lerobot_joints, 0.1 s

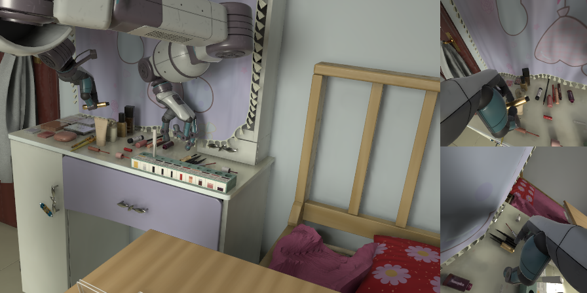R joints 104 20 -107 86 73 -98 159, 717 -64 68, -1 12 -99, 0 -99 -12, 43, tips 21 14 150, 21 102 151, 9 54 93. L joints 105 58 -111 131 27 -79 134, 612 205 147, 22 -26 -94, -77 -64 0, 3, tips 24 -41 132, 27 -73 135, 9 -56 79. Torso joints 485. Base. Camera -440 -879 551, 82 46 -33, 51 -86 8
{"right_j1.pos": 103.8, "right_j2.pos": 20.2, "right_j3.pos": -107.4, "right_j4.pos": 85.9, "right_j5.pos": 72.6, "right_j6.pos": -97.7, "right_j7.pos": 159.0, "right_grip.pos": 36, "right_thumb_x.pos": 21.5, "right_thumb_y.pos": 14.3, "right_thumb_z.pos": 150.3, "right_index_x.pos": 21.3, "right_index_y.pos": 102.0, "right_index_z.pos": 151.2, "right_middle_x.pos": 8.8, "right_middle_y.pos": 54.2, "right_middle_z.pos": 92.7, "left_j1.pos": 105.4, "left_j2.pos": 58.0, "left_j3.pos": -111.2, "left_j4.pos": 131.0, "left_j5.pos": 26.5, "left_j6.pos": -78.8, "left_j7.pos": 134.3, "left_grip.pos": 3, "left_thumb_x.pos": 24.4, "left_thumb_y.pos": -41.1, "left_thumb_z.pos": 132.5, "left_index_x.pos": 26.9, "left_index_y.pos": -73.0, "left_index_z.pos": 134.6, "left_middle_x.pos": 8.8, "left_middle_y.pos": -56.2, "left_middle_z.pos": 79.0, "t1.pos": 485.0, "forward.pos": 0.0, "left.pos": 0.0, "turn_left.pos": 0.0}

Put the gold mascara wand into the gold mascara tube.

{"right_j1.pos": 102.5, "right_j2.pos": 19.2, "right_j3.pos": -107.6, "right_j4.pos": 83.9, "right_j5.pos": 71.5, "right_j6.pos": -96.5, "right_j7.pos": 158.8, "right_grip.pos": 37, "right_thumb_x.pos": 21.2, "right_thumb_y.pos": 13.6, "right_thumb_z.pos": 150.2, "right_index_x.pos": 21.3, "right_index_y.pos": 101.9, "right_index_z.pos": 151.2, "right_middle_x.pos": 8.8, "right_middle_y.pos": 54.1, "right_middle_z.pos": 92.2, "left_j1.pos": 105.0, "left_j2.pos": 58.8, "left_j3.pos": -111.4, "left_j4.pos": 131.2, "left_j5.pos": 25.5, "left_j6.pos": -77.9, "left_j7.pos": 133.7, "left_grip.pos": 0, "left_thumb_x.pos": 25.3, "left_thumb_y.pos": -47.2, "left_thumb_z.pos": 129.5, "left_index_x.pos": 27.9, "left_index_y.pos": -67.1, "left_index_z.pos": 131.7, "left_middle_x.pos": 8.8, "left_middle_y.pos": -56.3, "left_middle_z.pos": 79.0, "t1.pos": 486.3, "forward.pos": 0.1, "left.pos": 0.0, "turn_left.pos": 0.0}
